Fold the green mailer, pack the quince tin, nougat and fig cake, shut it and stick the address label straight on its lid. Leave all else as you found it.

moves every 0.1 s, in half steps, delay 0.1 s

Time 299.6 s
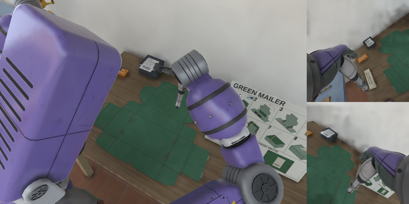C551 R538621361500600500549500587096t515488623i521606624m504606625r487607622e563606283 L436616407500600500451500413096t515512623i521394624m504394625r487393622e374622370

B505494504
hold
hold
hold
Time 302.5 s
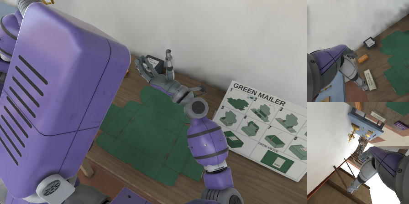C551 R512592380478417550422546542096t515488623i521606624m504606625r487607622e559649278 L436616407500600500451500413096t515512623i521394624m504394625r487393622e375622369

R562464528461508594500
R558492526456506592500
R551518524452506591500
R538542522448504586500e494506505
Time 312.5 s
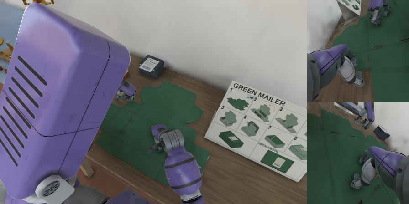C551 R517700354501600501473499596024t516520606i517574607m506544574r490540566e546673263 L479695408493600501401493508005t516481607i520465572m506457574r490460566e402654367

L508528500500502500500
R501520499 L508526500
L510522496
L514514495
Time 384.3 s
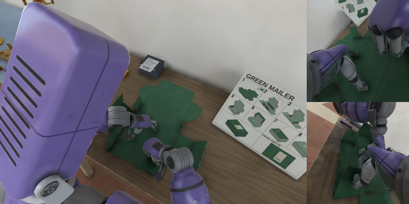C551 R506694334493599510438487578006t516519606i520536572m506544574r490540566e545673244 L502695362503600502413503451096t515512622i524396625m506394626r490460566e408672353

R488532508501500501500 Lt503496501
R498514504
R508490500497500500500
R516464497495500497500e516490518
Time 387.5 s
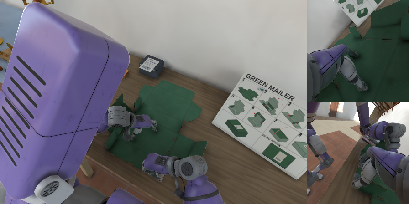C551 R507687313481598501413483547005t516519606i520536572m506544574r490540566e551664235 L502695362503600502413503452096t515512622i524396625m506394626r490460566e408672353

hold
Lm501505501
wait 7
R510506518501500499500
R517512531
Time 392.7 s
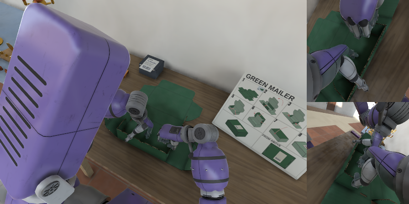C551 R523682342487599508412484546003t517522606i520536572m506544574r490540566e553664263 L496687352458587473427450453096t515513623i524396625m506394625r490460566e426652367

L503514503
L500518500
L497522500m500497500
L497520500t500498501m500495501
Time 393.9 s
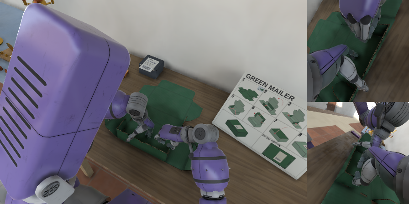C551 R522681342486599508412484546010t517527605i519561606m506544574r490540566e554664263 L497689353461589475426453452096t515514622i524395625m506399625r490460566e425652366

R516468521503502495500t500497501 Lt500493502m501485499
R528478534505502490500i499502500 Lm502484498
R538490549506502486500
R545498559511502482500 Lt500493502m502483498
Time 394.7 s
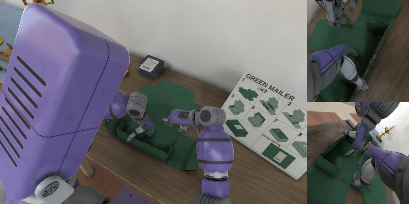C551 R538675361506598519411496546017t517524606i517569608m506544574r490540566e555656279 L496689353461589475426453451096t515512623i524394624m506398626r490460566e425652366

R547504562510502481500 Lt499494501m502479496
R545504559511502482500 Lm501478496
R534504544509502486500 Lt499497500m502477495
R524504527505502490500 Lt499498500
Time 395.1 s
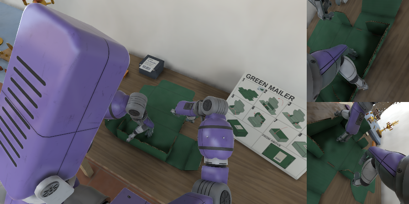C551 R548675374519595526412505547017t517524606i517569608m506544574r490540566e554652286 L496689353461589475426454451096t515510623i524394624m506397626r490460566e425652366

R512502516503502495500 Lm502476495
L497522500493500507500m502476494
R501502501 Lt499498501m502475494
hold
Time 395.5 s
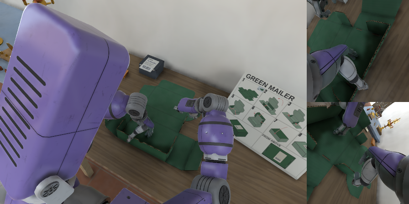C551 R550675376523594527413507548017t517524606i517569608m506544574r490540566e553652287 L496689353461588475426453451096t516509623i524394624m506397626r490460566e425652366

Lm502474494
Lt498497500m502474493
Lm502473493
hold
Lt499497501m502473492
Lm502472492
hold
Lt498497501m502472492
R503510503t500505500i500495500 Lm502472492
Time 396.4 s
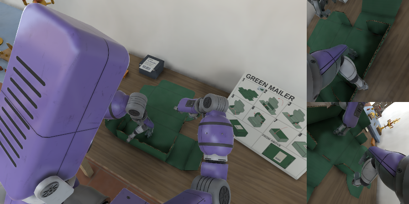C551 R550675376523594527413507549017t517524606i517569608m506544574r490540566e553652287 L496689353461588475426453451096t516510623i524394624m506397625r490460566e425652366

R504528504 Lt498498500m502471491
R503542506
R503546506500498500500t500502500i500495500
R503542503t500501500i500495500
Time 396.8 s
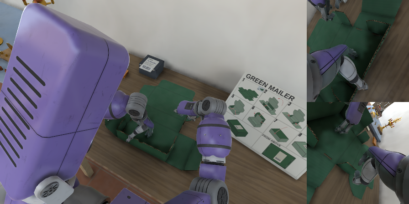C551 R550682377522594527413507548010t517529606i518564608m506543574r490540566e552654286 L496689353460588475426453451096t515509623i524394624m506396625r490460566e425652366

R503530500t500502500i500495500
R503516503t500503500i501495500
R503508503t500503500i501495500
Rt500504500i500495500
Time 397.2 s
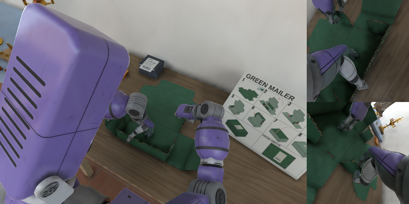C551 R550686377522594528412507548004t517532607i519558608m506543574r490540566e552656285 L496689353460588475426453451096t516509623i524394624m506396625r490460566e425652366

Ri500495500 Lm502471491
Rt500503500i500495500
Rt500503500i500495500
R501500501t500500499i500498499
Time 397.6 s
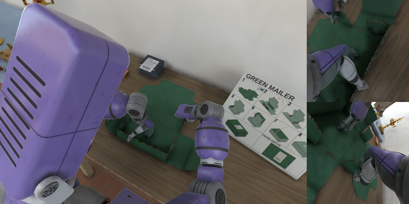C551 R550686376522593528412507548000t517535607i519553609m506543574r490540566e552656285 L496689353460588475426453451096t516509623i524394624m506396625r490460566e425652366

R500498497t501506496i501494495m500500498r500500498 Li500501500
R498494491t502513491i503488490m500500497r500500497
R492492485501500499500t503518488i504484487m500500497 Li500503500
R489490478506500497500m500500497r500500497 Li500505501
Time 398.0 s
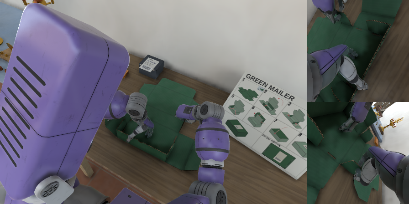C551 R549684374523593528412507548000t518537605i519551607m506544572r490540564e552657283 L496689353461588475426453451096t516509623i524395624m506396625r490460566e425652366

R486488467510500496500t502519489i504482487m500500497r500500497 L499520501i500503501
R481492455515500492500m500500497 Li500498501
R476498449520500490500t502519488i504481486m500500497r500500497 Li500496500
R472510445523500487500m500500497
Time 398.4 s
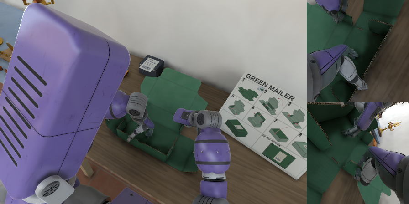C551 R545682366529587540413506549000t517538606i519551608m506544568r490540561e555661270 L496689353461588475426453451096t515509623i524395624m507395624r490460566e425652366

R473522446528500486500 Lm500472492
R475532450529500485500m500500497r500501497 Lm500473493
R480536459529500485500
R486538469529500485500m500501498 Lm500474493
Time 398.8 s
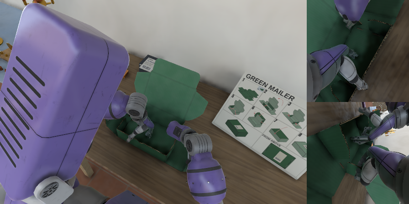C551 R540684357538572558414505551000t517538606i519551608m506544564r490541557e553666249 L496688352461588475426453452096t515509623i524394624m507394624r490460566e425652366

R490534480529498485500i504481484r500501499
R495530488529500485500 Lm500475493
R499524493528500486500 Lm500475494
R502520496522500489500r500501499
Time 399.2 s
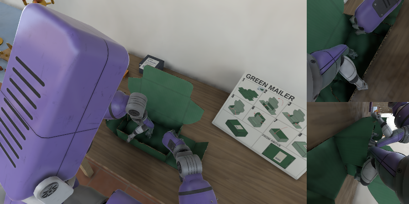C551 R538688354545552573414503551000t517538606i519551608m506545563r490542556e547669236 L496688352461588475426453452096t515509623i524394624m506394624r490460566e425652366

R503516500516500491500 Lm500476494
R503512503510500494500
R504512502504500496500 Lm500476494
hold
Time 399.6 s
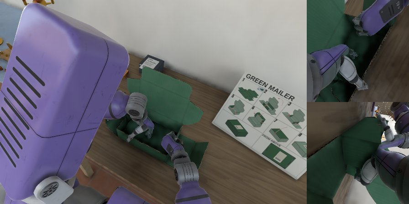C551 R538687354547544577414503551000t517538606i519551608m506545563r490543556e546670233 L496688353461588475426453452096t515509623i524394624m507395624r490460566e425652366

hold
R501514501 Lt499498500m500476494
hold
Lm500477495
hold
Lt500500501
hold
Lm499477495
hold
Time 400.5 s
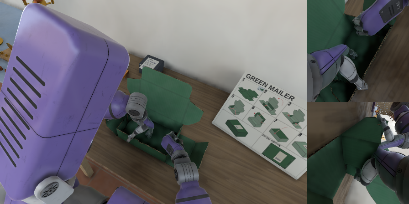C551 R538688353547544576414503551000t517538606i519551608m506545563r490543556e546670233 L496688353461589475426454452096t516509623i524394624m506395625r490460566e425652366

Lt500497500
hold
hold
Lt500497501
hold
hold
Lt499498501
hold
hold
Lt499497500
hold
hold
Lt500498501
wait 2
Lm500476494
hold
Lt499497500
hold
L497514503495500507500t499493502i500505501m500498500
L497498503495504507500t500496502i500510501m500509500e504488504
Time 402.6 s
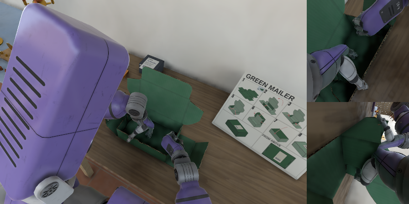C551 R538688353547544576414503551000t517538606i519551608m506545563r490543556e546670233 L496688353461588475426453452096t515508623i524395625m507394625r490460566e425652366

Re486510494 L494472505497514500500i500512500m500512500e493464519
L490436509505528485500i500512500m500512500e471454528
L481416517512538471500t499499500i500512500m500511500e446462527
L473412527514544461500t499501499i500512500m500512500e419472521
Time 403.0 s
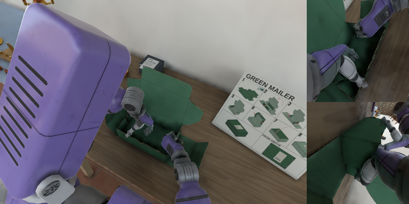C551 R538688354547544577414503551000t517538606i519551608m506545563r490543556e545671233 L494677355467593486413464465081t515505625i524411625m507407625r490460566e419644371

L464426538510546457500t500501500i500505500m500512500e399492507
L454442554504548453500t500501500i500504500m500505500e380506492
Rt504519488 L447454566503548452500t500498500i500501500m500499500
L444460569503546452500t500484502i500507500m500504499r500499499
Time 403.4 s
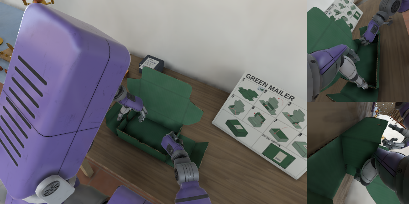C551 R538687354547544577414503551000t517537606i519551608m506545563r490543556e545671233 L486663366498600498400498498073t515506625i524418625m507417625r490460566e395644371

L435468566498544453500t500499500i500501500m500502500r500499500
L419478559494542454500t500497499m500503500
L412496549490534453500t500496499i500498500r500500501
L415520543485522447500t500492499
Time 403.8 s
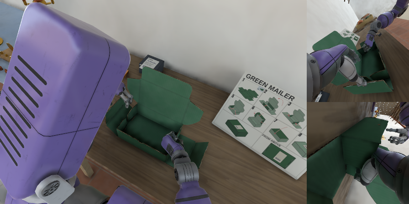C551 R538688354547544577414503551000t517537606i519551608m506545563r490543556e545671233 L471658378532594490410534527064t515499625i524420625m507420625r490459566e373645362

L425542540482512444500t500489500
L431560537479504441500t500494500i500504500m500504500r500500499
L449576527480500448500t501480499i499511499m500510498r500500497
L475590514485500462500t500497500i500499500m500499500r500501500
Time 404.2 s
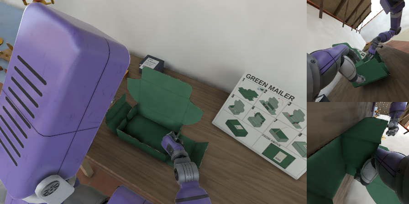C551 R538688354547544576414503551000t517537606i519551608m506545563r490543556e545671233 L457668385567571477434571524048t515487625i523424625m506424625r490459565e366658349

L501582499490500474500r500500501
L532548482494500487500
L553520472496500496500
L561502467497502497500e520518495
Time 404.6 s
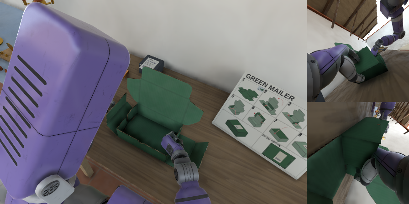C551 R538688354547544576414503551000t517537606i519551608m506545563r490543556e545671233 L463678382576560473444580520052t515487625i524420625m507420625r490460566e372668344

L561496467501502501500e517508504
L563494468508504517500e510492518
L561494470512506535500e509472540
L555496472518508551500
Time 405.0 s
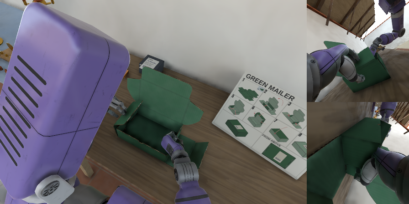C551 R538688354547544576414503551000t517537606i519551608m506545563r490543556e545671233 L476677375567570474435572526052t515487625i524419625m507420625r490459566e376666348

L548498476522508555500i500501500
L534500484519506548500
L523500490514504533500
L510500496508502517500m500500501
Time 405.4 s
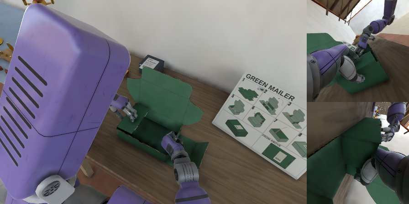C551 R538688354547544576414503551000t517537606i519551608m506545563r490543556e545671233 L483678371538591483417541538052t515487625i523420625m507420625r490459566e382657360

L503502500
L501502501500500500500
hold
hold
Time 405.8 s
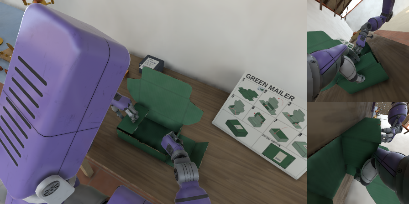C551 R538688354547544576414503551000t517537606i519551608m506545563r490543556e545671233 L483678371536592484416539538052t515487625i523420625m507420626r490459566e382656360

Rt504519489i504481483 L500504500501500501500t500495500i500505500m500505500
L499506499501498504500t500489500i500510500m500511500
L497510500t500488500i500512500m500513500
L497514503t500495499i500501500m500503499
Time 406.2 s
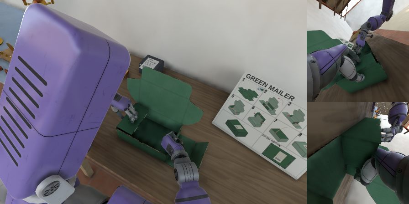C551 R538688354547544576414503551000t517537606i520551608m506545563r490543556e545671233 L483679371534593485415537538038t515480625i524429625m507426626r490459566e382656360

L497520503t501496499i500498500r500500498
L497524503t501492498i500503499m499505498
L497526503r500500498
L497528503r500500498
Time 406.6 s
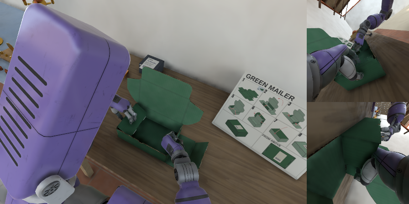C551 R538688354547544576414503551000t517537606i520551608m506545563r490543556e545671233 L482683371534593485415538538030t515475623i524430625m506429625r490459564e381658359

L497528503t500496500
L497524503
L499518501t500497500i500502500m500502500
Lt500496500m500503500
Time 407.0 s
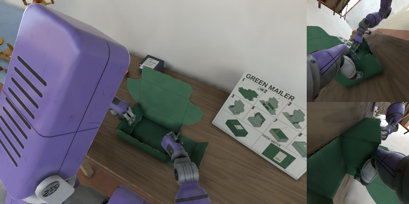C551 R538688353547544576414503551000t517537606i520551608m506545563r490543556e545671233 L481685372535593485416538538026t515472623i524432625m506431624r490459562e380658358

Li500503500
Lm500503500
Lt500495499i499503500m500504500r500501500
Li499503500
